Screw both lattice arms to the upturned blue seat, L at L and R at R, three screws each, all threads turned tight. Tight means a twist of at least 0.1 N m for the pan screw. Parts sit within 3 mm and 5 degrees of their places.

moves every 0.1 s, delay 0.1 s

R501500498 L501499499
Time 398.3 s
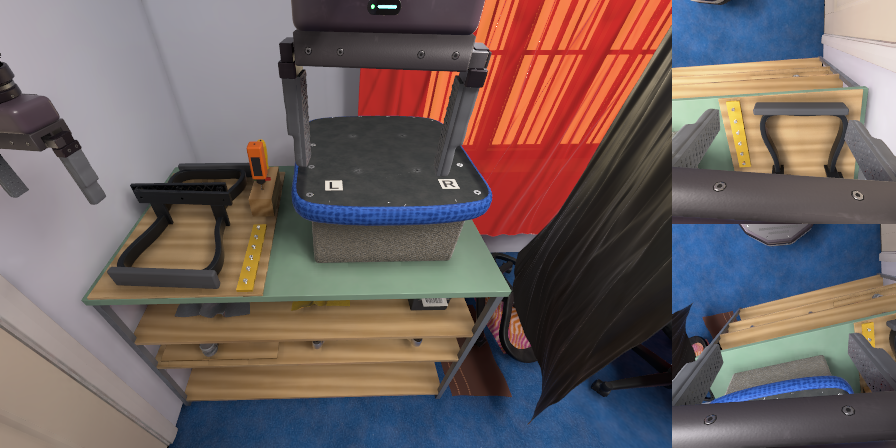C541 R507536310500600500401500513110e548483244 L404564336500600500401500513110e403496260 E508541

R501498498 L501498499
R501495499e498496502 L501494498e501495502
R501490499e501490504 L501489498e500489502
R502484498e501485503 L501483498e500485502
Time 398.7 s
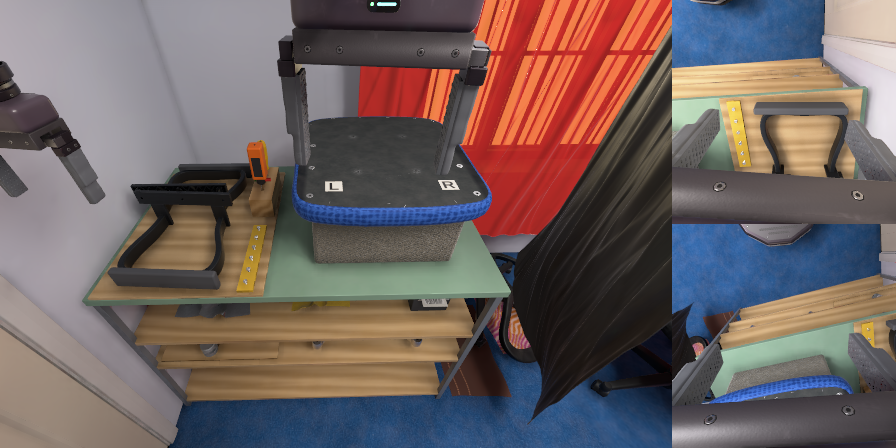C541 R507536310500600500401500513110e547484244 L404564336500600500401500513110e403497260 E508541

R502480498e497482501 L502480498e501482503
R501476498e492480498 L501476499e502479503
R501474498e489480497 L501473499e504477503
R501476498e493480498 L501475498e503478503
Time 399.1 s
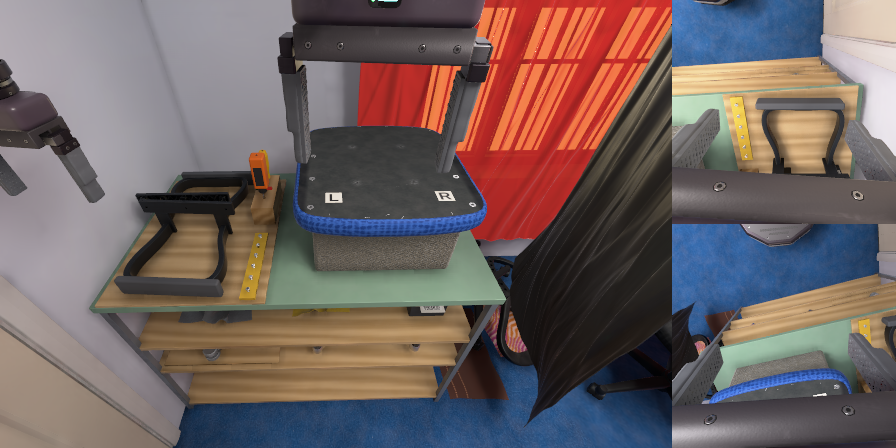C541 R507535310500600500401500513110e546484243 L404563336500600500401500513110e403497260 E508541

R501479499e497480501 L501478498e501480503
R501480499e498481502 L501479499e501480503
R501479499e496481503 L501479499e501480503
R501478498e496481503 L501478499e501480502
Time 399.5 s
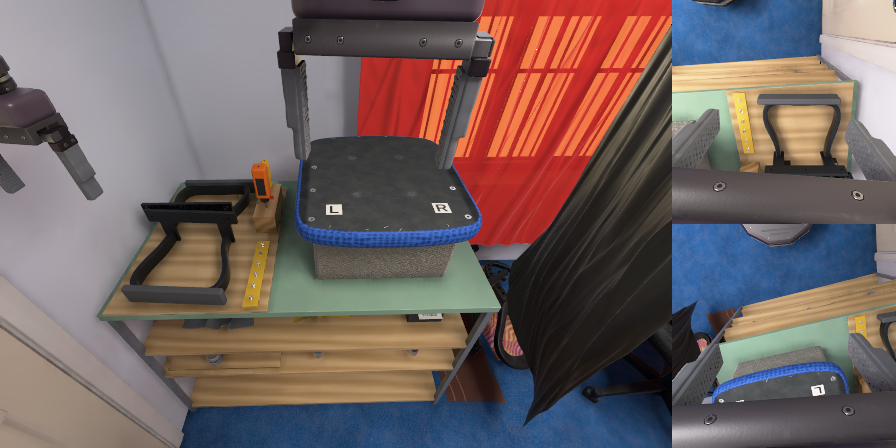C541 R507534310500600500401500513110e545484242 L404562336500600500401500513110e404497260 E508541

R501478498e497480502 L501478498e501479502
R501480498e502479502 L501479498e500480502
R502480498e501480502 L502479498e500480503
R502479498e497481502 L502478499e501480503
